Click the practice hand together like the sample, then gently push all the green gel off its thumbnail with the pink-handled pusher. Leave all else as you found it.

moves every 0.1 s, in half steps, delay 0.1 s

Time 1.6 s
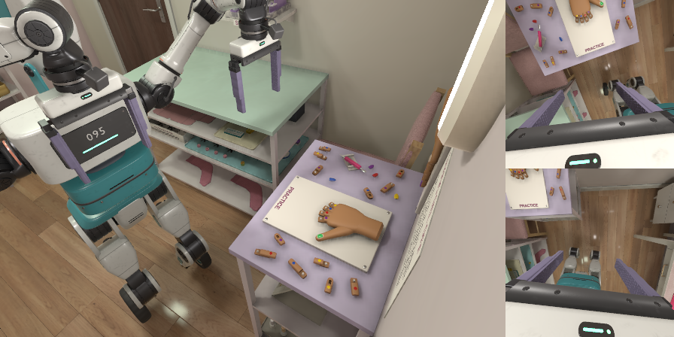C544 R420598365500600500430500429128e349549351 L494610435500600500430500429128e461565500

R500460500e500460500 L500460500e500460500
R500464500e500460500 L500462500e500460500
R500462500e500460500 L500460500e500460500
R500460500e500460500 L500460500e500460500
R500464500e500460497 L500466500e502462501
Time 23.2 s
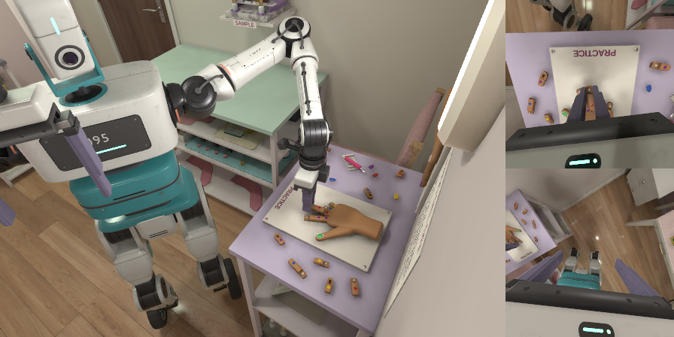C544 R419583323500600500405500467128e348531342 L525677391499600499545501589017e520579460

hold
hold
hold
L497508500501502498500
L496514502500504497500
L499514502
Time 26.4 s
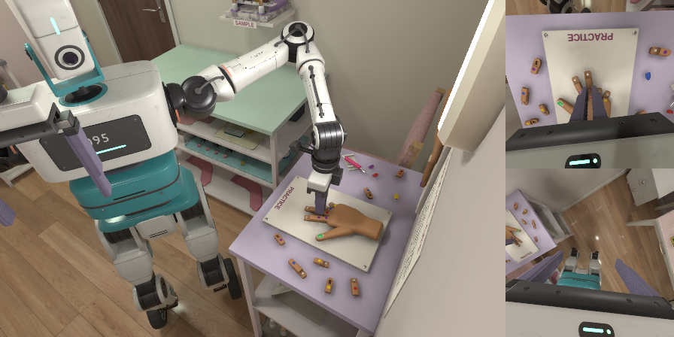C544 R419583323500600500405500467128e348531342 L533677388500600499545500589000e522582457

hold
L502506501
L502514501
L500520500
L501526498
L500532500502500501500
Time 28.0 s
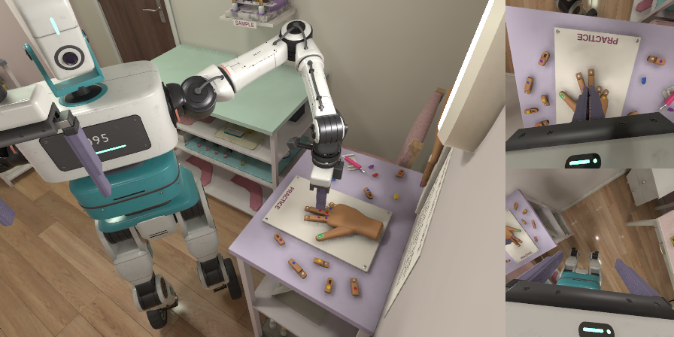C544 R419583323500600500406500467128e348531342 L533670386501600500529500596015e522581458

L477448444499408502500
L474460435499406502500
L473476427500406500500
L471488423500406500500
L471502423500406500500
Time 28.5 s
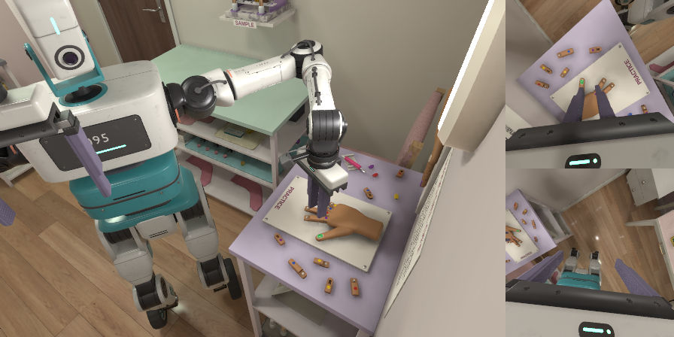C544 R419583323500600500405500467128e348531342 L526658368500600500439500580027e531597441

L470514424500406500500e515562412
L472528426498404499500e505554417
L475538431498404499500e499548428
L477554444499406502500
L482562450497408500500
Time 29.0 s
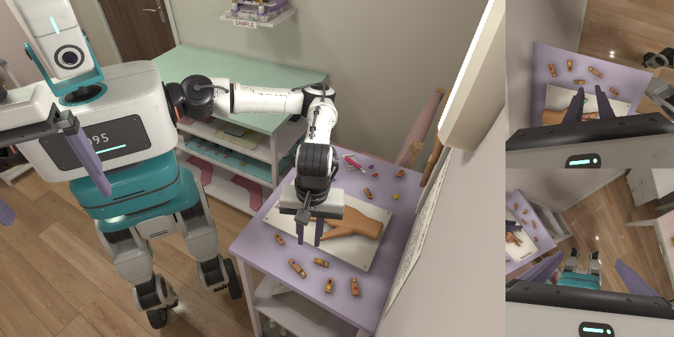C544 R419583323500600500405500467128e348531342 L518664349500600500400500502027e532613419

L487562466498420499500
L491554479498434499500
L495540490500452500500
L497524495499470502500
L501512498
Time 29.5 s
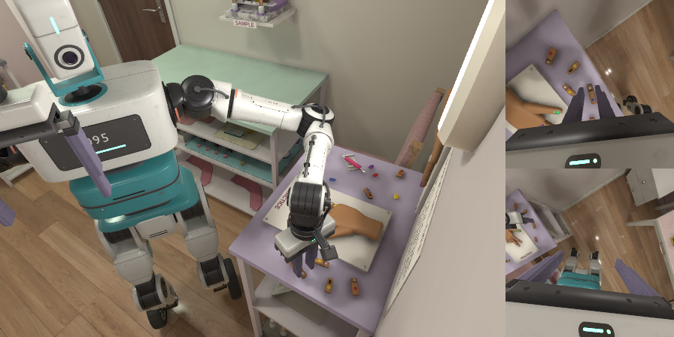C544 R419583323500600500405500467128e348531342 L515678342500600501416501446027e530619414

L503502500498496499500
L500500500
hold
L500502500
L502514501
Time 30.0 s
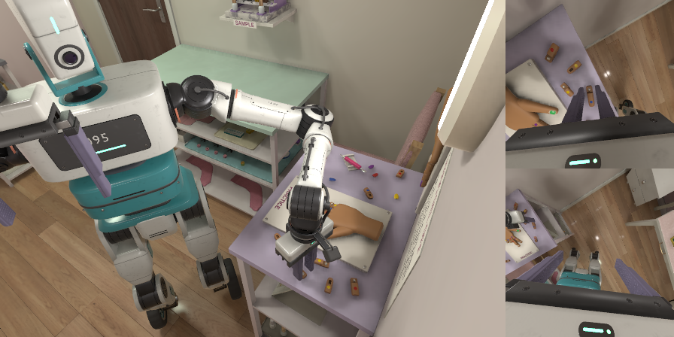C544 R419583323500600500405500467128e348531342 L515679342501600500420500440027e530620415

L502528501500500503500
L502528501
L500518500500500500473
hold
hold
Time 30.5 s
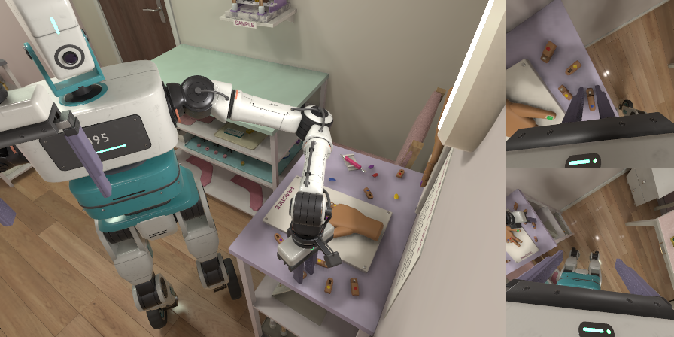C544 R419583323500600500405500467128e348531342 L516685342500600500420500440027e529621415

hold
L500498500
L500486500
L500472503500504500500
L502466513500526500500
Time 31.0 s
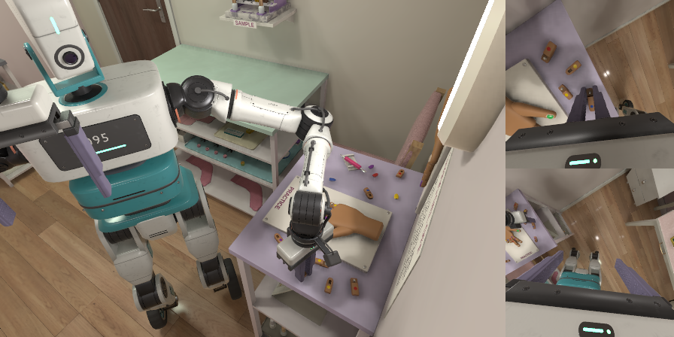C544 R419583323500600500405500467128e348531342 L516682342500600500419500441016e530620416

L508464525500552500500
L512466544500578500500
L516470561502594501500
L518476571502600501500
L517482572500602500500
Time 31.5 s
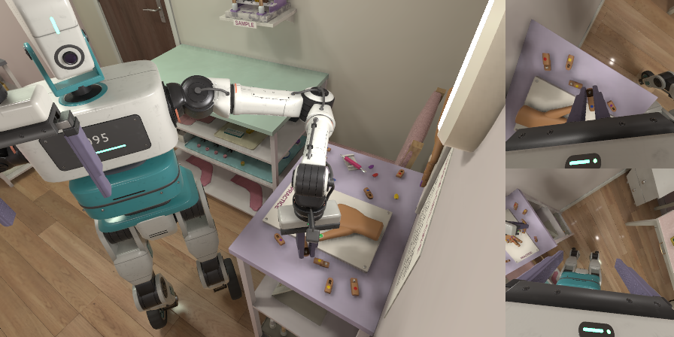C544 R419583323500600500406500467128e348531342 L519674353500600500400500501016e532612425

L517488572500604500500
L518490574502604501500
L520494575502604501500
L520498575500604500500e471424567
L518502574500604500500
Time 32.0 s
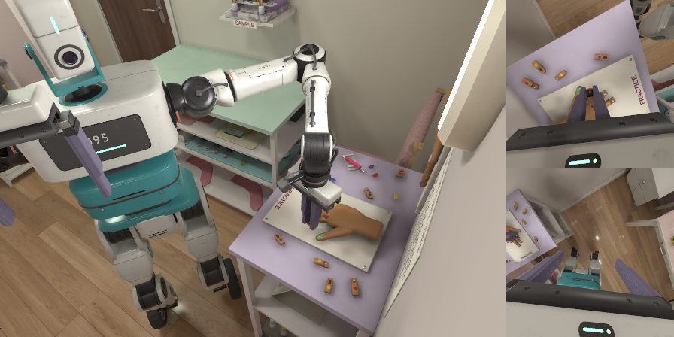C544 R419583323500600500405500467128e348531342 L524671373500600500445500584016e529592446

L518504574500604500500
L518510574500604500500
L518514571500600500500
L516518561501588498500
L512520547501574498500
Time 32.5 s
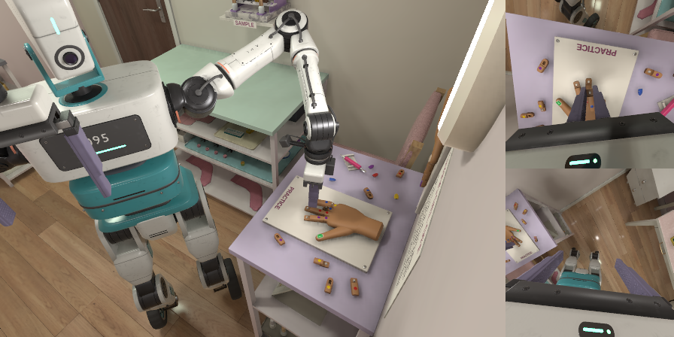C544 R419583323500600500406500467128e348531342 L529673393500600500536501593016e519575460

L507520529500554500500
L504516514500534500500
L503510505502516501500
hold
L500500500500500500500
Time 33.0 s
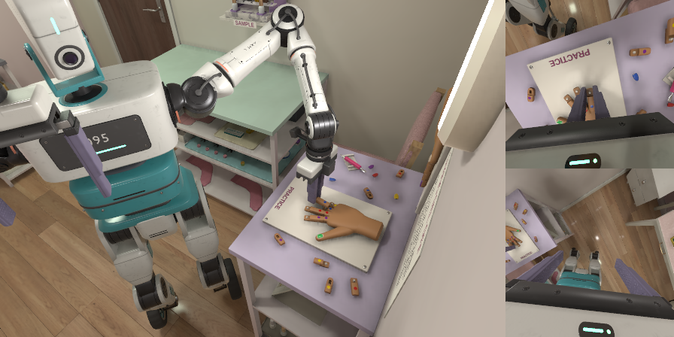C544 R419583323500600500406500467128e348531342 L530678399499600500567501574016e516572462

hold
L500500500
L499508502501498498500
L497516503500498497500
L497514500
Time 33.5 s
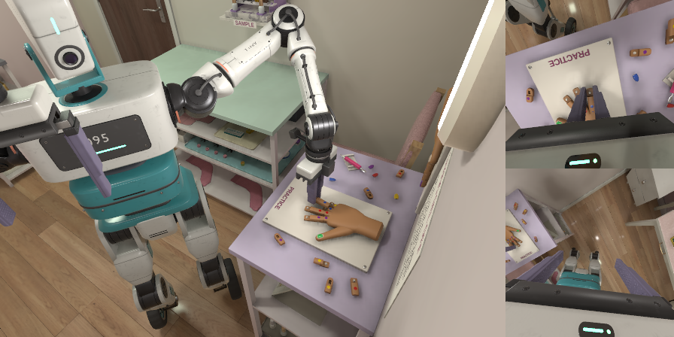C544 R419583323500600500405500467128e348531342 L530679399500600500566500575016e516572462

L501510498
L501510498
L500508500
L500504500
L500502500
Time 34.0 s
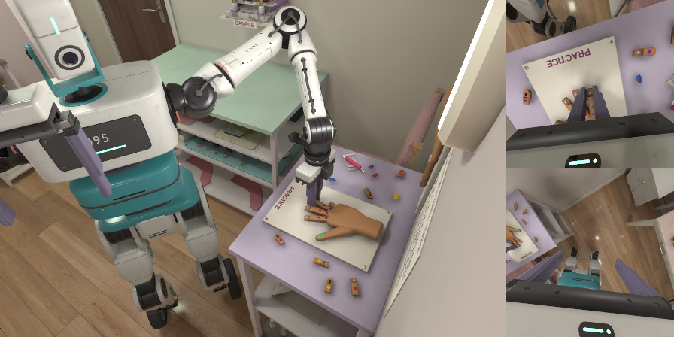C544 R419583323500600500405500467128e348531342 L530681399501600500566500575016e517573461

hold
hold
L500502500502500501510
L500502500502500501504
hold
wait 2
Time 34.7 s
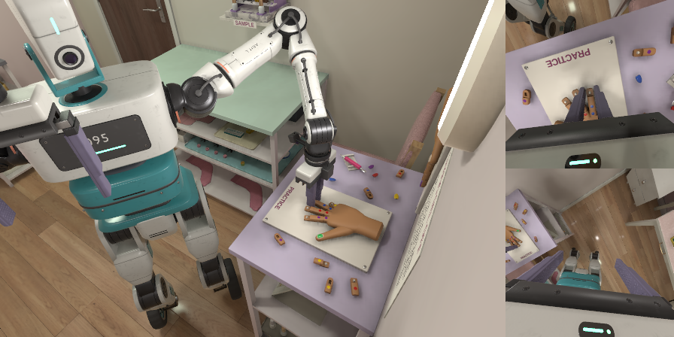C544 R419583323500600500406500467128e348531342 L530681399501600500566499575025e517573461

L498500499
L500488500
L500470500e490494512
L515470486e499508507
L543488463
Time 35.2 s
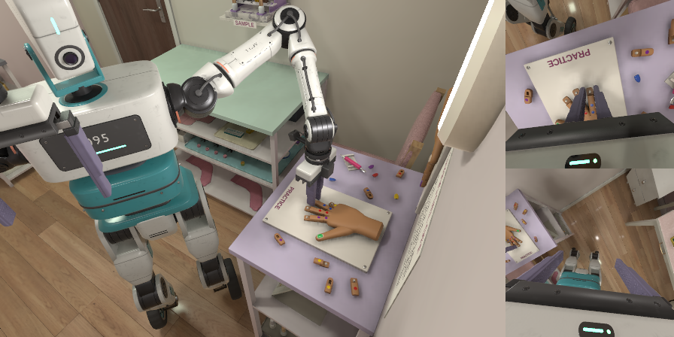C544 R419583323500600500405500467128e348531342 L530679399500600500566500575020e516573462

L545502460
L524504478
hold
hold
L500500500498502499480
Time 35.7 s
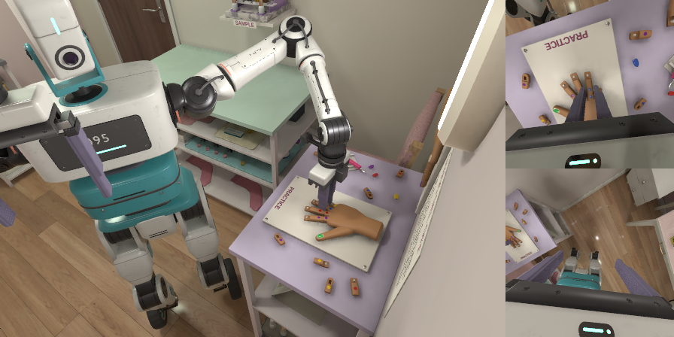C544 R419583323500600500405500467128e348531342 L537677392500600500566500575020e521578459

hold
L500500500500500500500
hold
hold
hold
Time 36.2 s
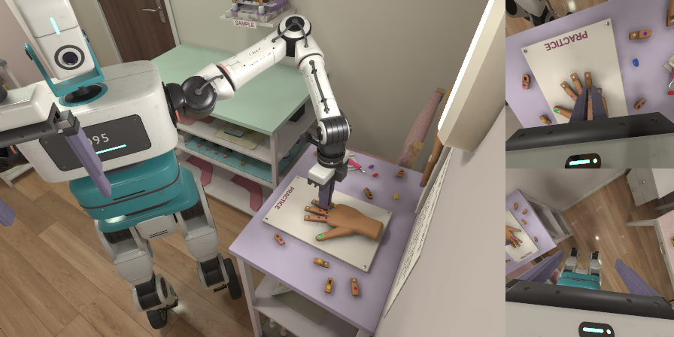C544 R419583323500600500405500467128e348531342 L537677393500600500567500574000e520578459

L500504500
L500514500
L500520500
L500526500
L502530501
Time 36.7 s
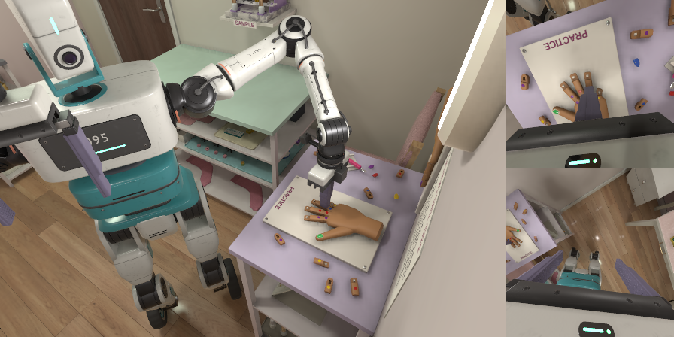C544 R418583323500600500406500467128e348531342 L537678392501600500567500575000e521578458

L500530500
hold
hold
L500514500
L500498500
L500484500
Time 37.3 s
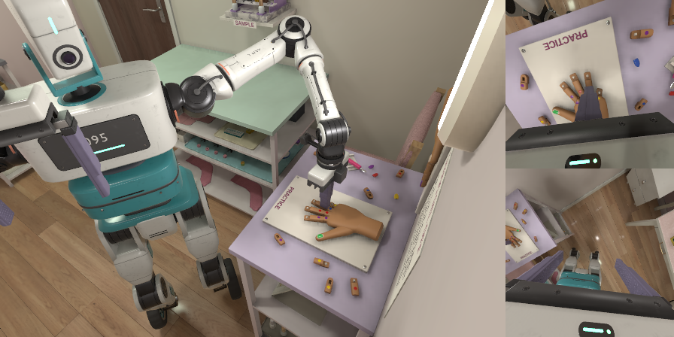C544 R418583323500600500405500467128e348531342 L537679392500600500567500575000e521579458

L500474503500496500526
L501480517498474499500
L505490531498450499500
L509496548500426500500
L510498559500410500500
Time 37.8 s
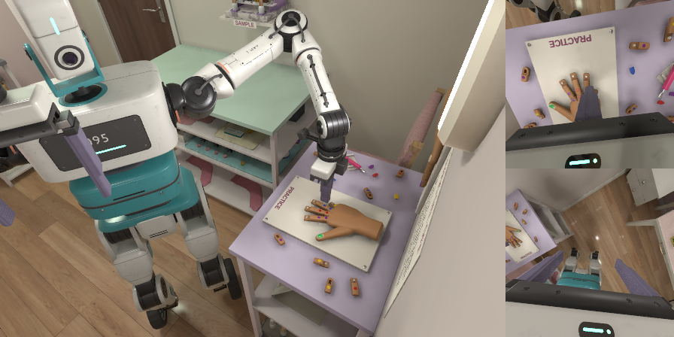C544 R419583323500600500406500467128e348531342 L538674397501600500545500589017e516573462

L510498562500402500500
L509498563499402502500
L512500563500402500500
L512502563500402500500
L512502563500402500500
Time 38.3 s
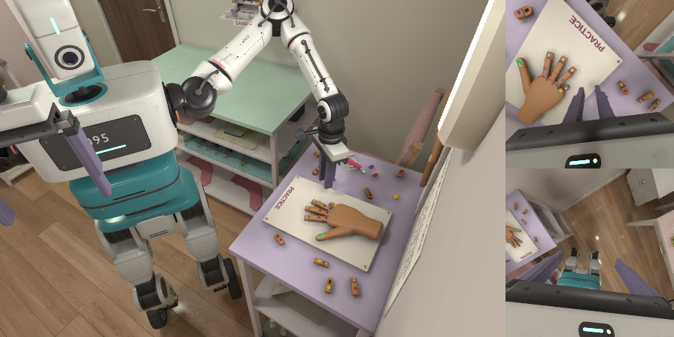C544 R419583323500600500405500467128e348531342 L541674413501600500464500593026e509565467

L512502563500402500500
L512504563500400500500
L510506562500400500500
L509506563500402500500
L509506563500402500500
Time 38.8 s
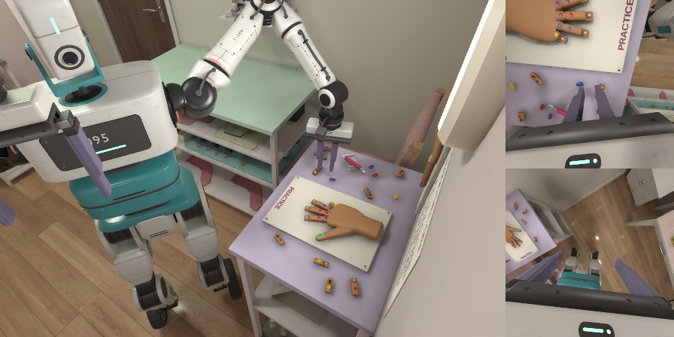C544 R419583323500600500405500467128e348531342 L544675430501600500403501525026e502559470

L510508562500402500500
L512510560500404500500
L510512553500416500500
L506512542500432500500
L505510528500452500500
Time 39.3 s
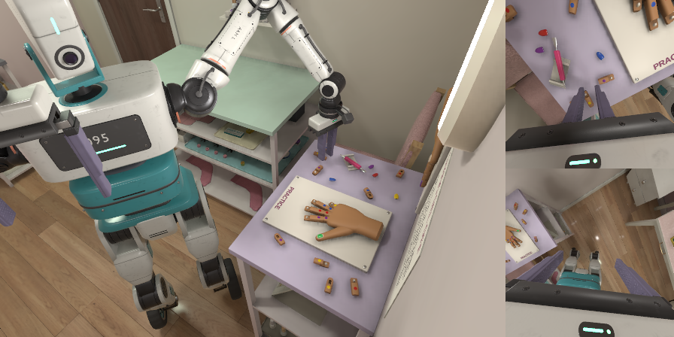C544 R419583323500600500405500467128e348531342 L547677446501600500420500440026e499556469

L503506518502470501500
L502504507500486500500
L500502503500496500500
L500500500
hold
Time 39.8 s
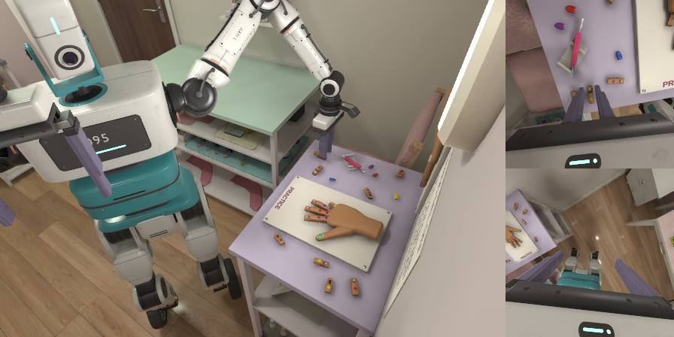C544 R419583323500600500405500467128e348531342 L548679451501600500439500421026e500556469

L500504500
L501518498500502500500
L503530497500504500500
L501528498
L500516500500502500474
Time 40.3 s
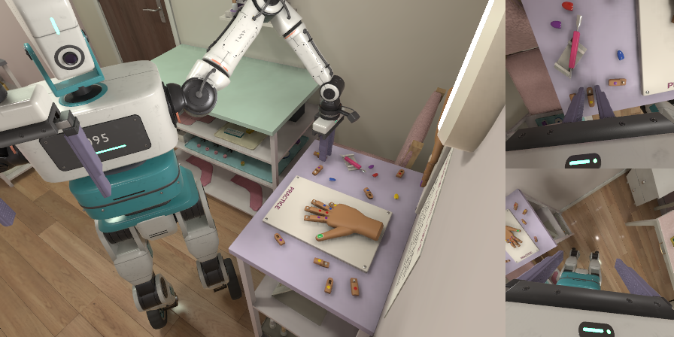C544 R419583323500600500406500467128e348531342 L548683451500600500437500422026e502558468

L500506500
L500502500
hold
L500498500
L500486500
